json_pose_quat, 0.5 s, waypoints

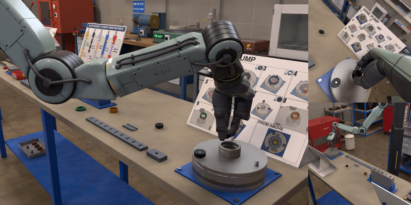R 696 144 128, -1 0 -100, 42 91 0, 21, tips 19 33 149, 31 73 150, 8 74 150, -14 52 68. Base. Camera 622 -575 430, -14 94 -31, 99 15 0
{"arm": {"position": [0.696, 0.144, 0.128], "rotation": [0.003, -0.216, -0.976, 0.001], "gripper": 0.021, "thumb": [0.019, 0.033, 0.149], "index": [0.031, 0.073, 0.150], "middle": [0.008, 0.074, 0.150], "ring": [-0.014, 0.052, 0.068]}, "base": [0.000, 0.000, 0.000]}

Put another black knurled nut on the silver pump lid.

{"arm": {"position": [0.765, 0.100, 0.101], "rotation": [-0.001, -0.222, -0.975, 0.001], "gripper": 0.007, "thumb": [0.020, 0.043, 0.146], "index": [0.030, 0.066, 0.148], "middle": [0.008, 0.071, 0.149]}}
